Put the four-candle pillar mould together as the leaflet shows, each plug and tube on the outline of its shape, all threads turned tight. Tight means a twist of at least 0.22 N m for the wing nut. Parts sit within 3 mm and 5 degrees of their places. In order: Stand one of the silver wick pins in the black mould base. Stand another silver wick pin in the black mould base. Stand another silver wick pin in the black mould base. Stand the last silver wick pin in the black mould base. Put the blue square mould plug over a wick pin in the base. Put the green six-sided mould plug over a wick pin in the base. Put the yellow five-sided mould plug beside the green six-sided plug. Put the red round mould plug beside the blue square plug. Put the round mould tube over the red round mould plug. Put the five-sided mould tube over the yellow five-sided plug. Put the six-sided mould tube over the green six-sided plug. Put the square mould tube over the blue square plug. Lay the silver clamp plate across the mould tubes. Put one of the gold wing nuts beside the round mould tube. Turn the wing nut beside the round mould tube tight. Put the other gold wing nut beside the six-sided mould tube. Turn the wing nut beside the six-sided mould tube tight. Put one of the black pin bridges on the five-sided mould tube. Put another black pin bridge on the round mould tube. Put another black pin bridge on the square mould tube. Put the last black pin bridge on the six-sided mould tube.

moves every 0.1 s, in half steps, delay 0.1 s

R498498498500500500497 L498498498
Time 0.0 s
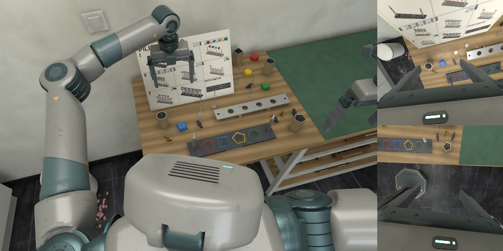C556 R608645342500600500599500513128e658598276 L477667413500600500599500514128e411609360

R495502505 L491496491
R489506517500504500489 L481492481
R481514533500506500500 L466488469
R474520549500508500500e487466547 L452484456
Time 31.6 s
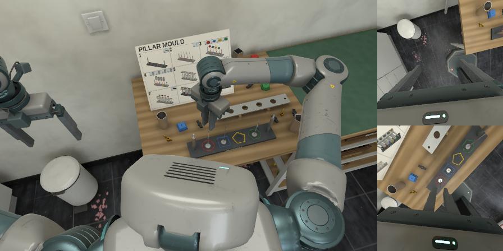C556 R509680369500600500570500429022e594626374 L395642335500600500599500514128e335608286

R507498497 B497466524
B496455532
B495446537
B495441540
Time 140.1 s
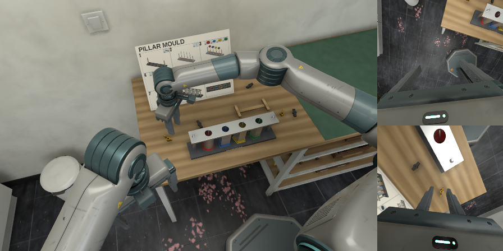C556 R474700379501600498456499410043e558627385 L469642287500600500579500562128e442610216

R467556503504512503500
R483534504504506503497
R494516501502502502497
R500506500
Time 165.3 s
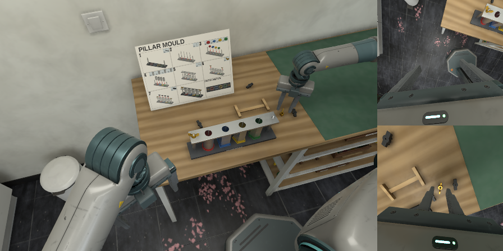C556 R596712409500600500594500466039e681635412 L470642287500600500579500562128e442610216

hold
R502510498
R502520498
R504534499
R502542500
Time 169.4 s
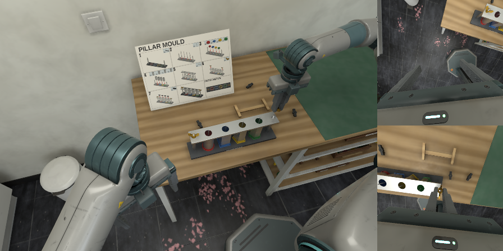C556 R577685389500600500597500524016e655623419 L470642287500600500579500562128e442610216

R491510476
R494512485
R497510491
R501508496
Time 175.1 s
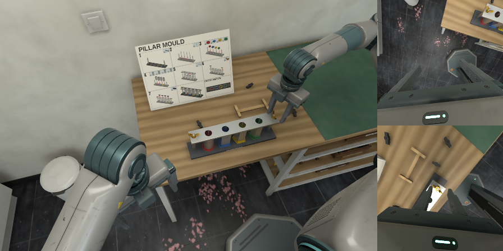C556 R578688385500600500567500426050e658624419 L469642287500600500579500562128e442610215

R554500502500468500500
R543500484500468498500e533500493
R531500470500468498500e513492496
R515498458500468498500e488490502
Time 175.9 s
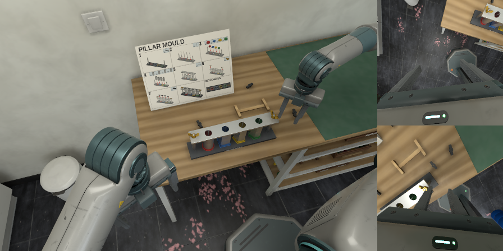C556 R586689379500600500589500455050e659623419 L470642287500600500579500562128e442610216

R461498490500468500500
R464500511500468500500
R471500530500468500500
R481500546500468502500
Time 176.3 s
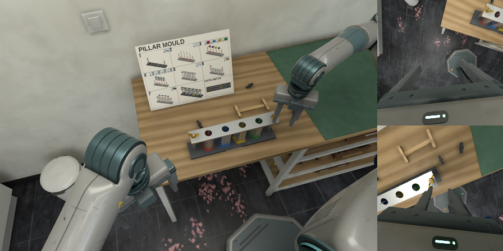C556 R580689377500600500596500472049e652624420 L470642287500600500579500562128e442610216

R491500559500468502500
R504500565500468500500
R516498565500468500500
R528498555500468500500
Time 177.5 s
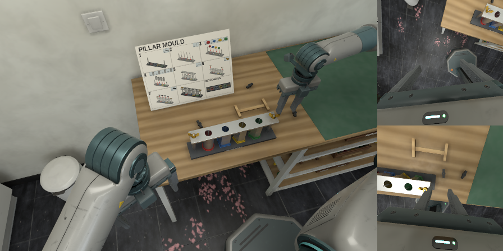C556 R588689388500600500596500527050e667626417 L470642287500600500579500562128e442611216

R481498463500468500500
R469500477498468500500
R458500494498468500500
R454500511498468500500
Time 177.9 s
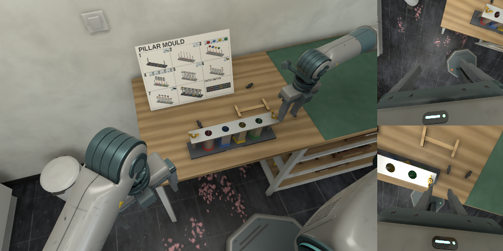C556 R585689383500600500590500544049e661626418 L470642287500600500579500562128e442611216

R451498529500468500500
R455498544500468500500
R464498553502468500500
R477500557502468502500e496500501
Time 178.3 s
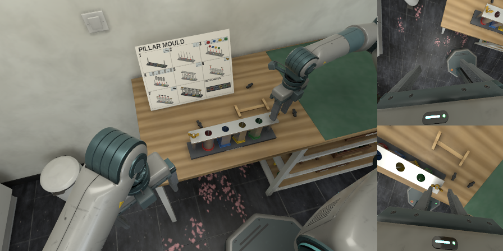C556 R578689386501600499581500558050e656626419 L470642287500600500579500562128e442611216

R493500556502468502500
R511500546502468502500
R527500533502468500500
R538500518502468500500
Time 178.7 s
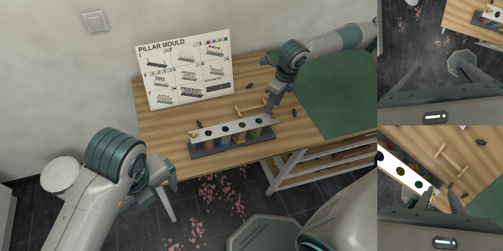C556 R575689395500600499569501572050e656626419 L469642287500600500579500562128e442609215

R546500501500468500500
R549500485500468500500
R545498470500468500500
R534498463500468498500
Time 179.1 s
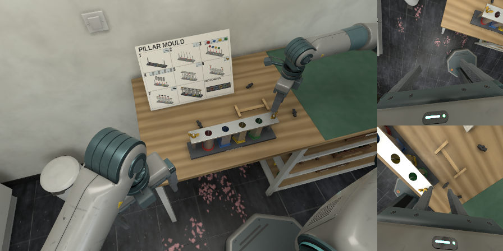C556 R581689397500600500555501584050e664627418 L469642287500600500579500562128e442609215

R517498458500468500500
R496498461500468500500
R477498464500468500500
R462498474500468500500
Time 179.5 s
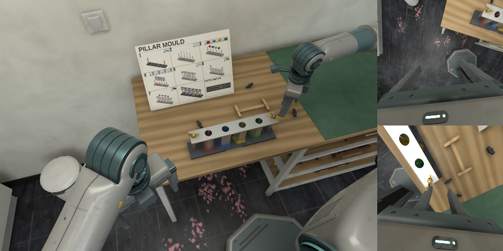C556 R584689390500600500537500593049e664627418 L470642287500600500579500562128e442609215

R448498482500468500500
R440500497498468500500e433498512
R438500511498468500500e438498511
R444498520500472500500e448496506 Le499504504
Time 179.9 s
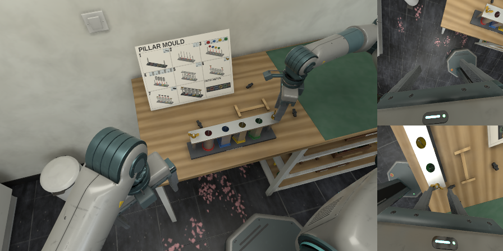C556 R576689388501600500519500598050e653627420 L470642287500600500579500562128e442610215

R460498522500476502500
R479492517502484502500
R492478511502490502500
R507474497
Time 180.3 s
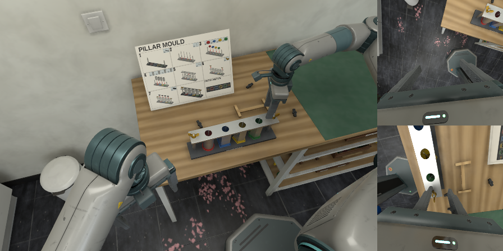C556 R570689391500600500506500600050e649626420 L469642287500600500579500562128e442610215

R521480479500498500500
R531490468500500500490
R534496465
R529498472
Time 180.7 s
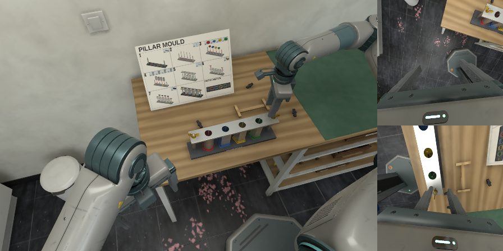C556 R572686388500600500505500600040e651625420 L470642287500600500579500562128e442610215

hold
R509500491
hold
hold
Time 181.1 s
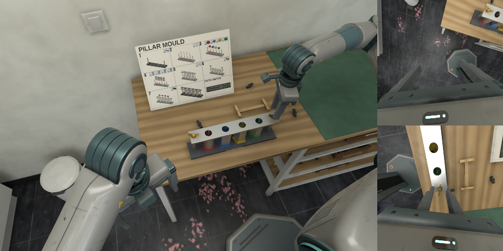C556 R575686386500600500505500600040e652625420 L470642287500600500579500562128e442610216

hold
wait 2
R502510498500498500500
R502522498500496500500
R502530498
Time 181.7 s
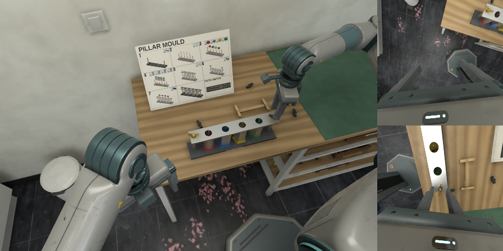C556 R575687386500600500504500600040e652626420 L470642287500600500579500562128e442610216

R502530500500496500500
hold
R502510500500500500460
R502502498
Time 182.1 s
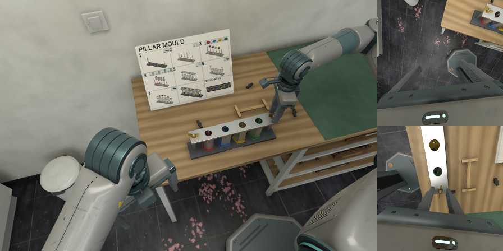C556 R575692386500600500502500600035e652629420 L470642287500600500579500562128e442610216

hold
hold
R502500498500504500500
R502500498500522500500
R502500498500548500500e500494500
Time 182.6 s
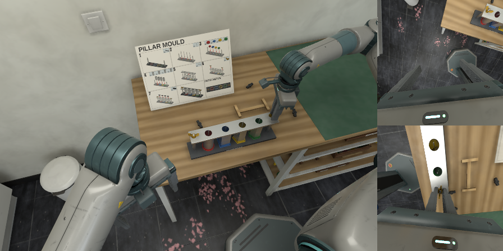C556 R575692386500600500503500600016e652629420 L470642287500600500579500562128e442610215

R502500498500578500500
R502500498500602500500
R502500498500616500500
R502500498500620500500e502496500
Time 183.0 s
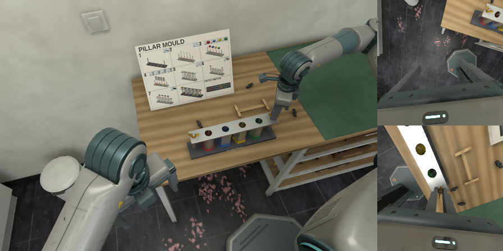C556 R575692386500600500539500592016e653628420 L470642287500600500579500562128e442610215

R502500498502622500500
R502500498502624500500
R502498498500624500500e500496500
R502498498500624500500
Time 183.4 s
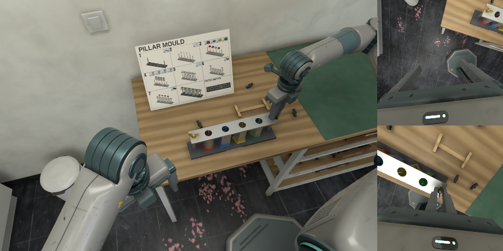C556 R575692386500600500589500546016e653627420 L470642287500600500579500562128e442610215

R502498498500624500500
R502500500500620500500e500496500
R502500500500600500500
R504500501500572500500
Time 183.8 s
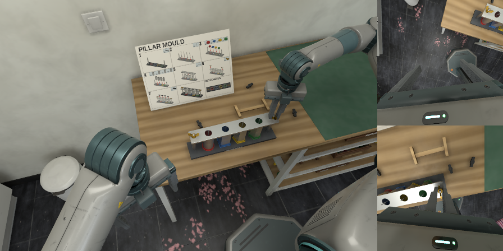C556 R575691386500600500596500471016e653626420 L470642287500600500579500562128e442610215

R504500501500542500500
R504500501500522500500
hold
hold
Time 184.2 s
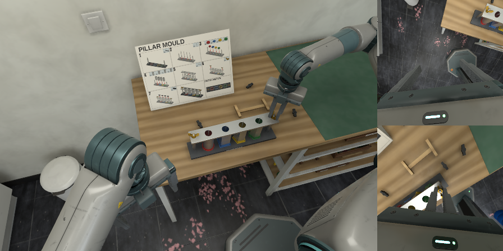C556 R575691386500600500586500450016e653626420 L470642287500600500579500562128e442610215

hold
hold
R502500500500504500520
hold
R502500498
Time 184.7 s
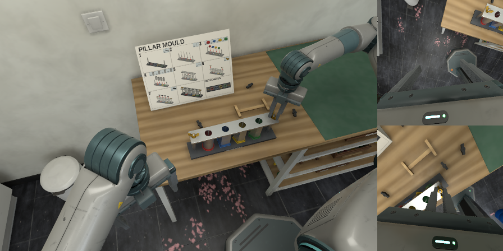C556 R575692386500600500586500449036e653626420 L470642287500600500579500562128e442610216

hold
R502492498
R502478498
R505454505500504500504
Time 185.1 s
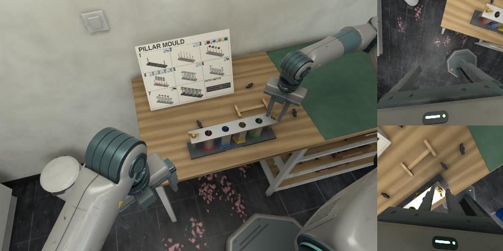C556 R575692386500600500585500448036e653626420 L470642287500600500579500562128e442610216

R510428512500514500500
R522436526500530500509e531466493
R534474542500550500500e548482489
R543530551500562500507
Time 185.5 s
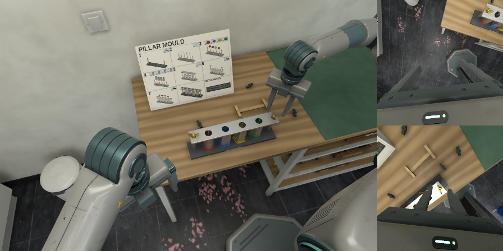C556 R577682388499600500580500439049e658621419 L470642287500600500579500562128e442610215

R542582553500562500500
R539610548500556500505
R534620542500550500500
R529612535502540500503
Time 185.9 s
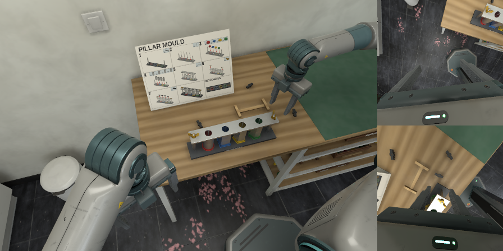C556 R583692396500600500557500418061e665626418 L470642287500600500579500562128e442610215

R523596524502530500500
R516574517502520500500
R509552507500512500500
R503530505
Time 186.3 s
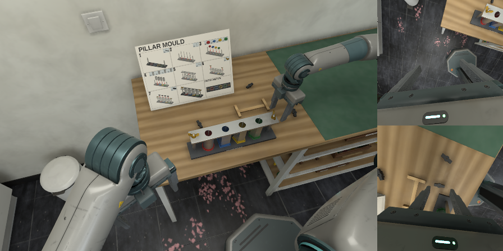C556 R587709401500600500540500408064e670635416 L470642287500600500579500562128e442610215

R502514500
hold
hold
hold
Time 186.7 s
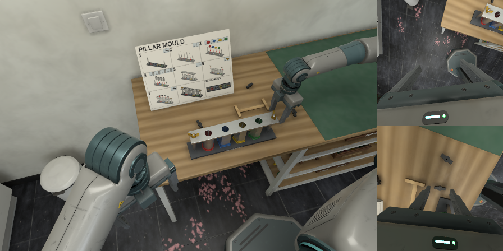C556 R587713402500600500538500407064e670637416 L470642287500600500579500562128e442610216

hold
R500514500e496502501
R500528500502502500500e490504502
R500536500e490510502
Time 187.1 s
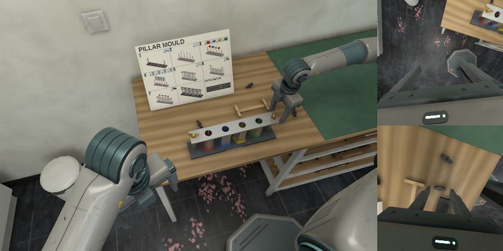C556 R587714402500600500538500407064e670637416 L470642287500600500579500562128e442610216

R500532500e494514501
R502520500
R502510498
hold
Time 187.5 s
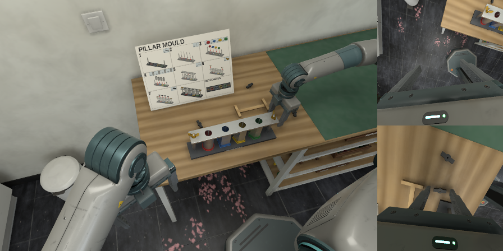C556 R587719402500600500537500407064e669639416 L470642287500600500579500562128e442610216

hold
hold
R500498498500500500460
R502498498500500500460
R502498500500500500460
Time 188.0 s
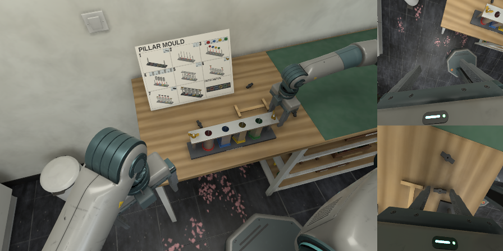C556 R587720402500600500537500407047e669639416 L470642287500600500579500562128e442610216

R502498500500500500490
R502498500500500500490
R500498498500500500490
hold
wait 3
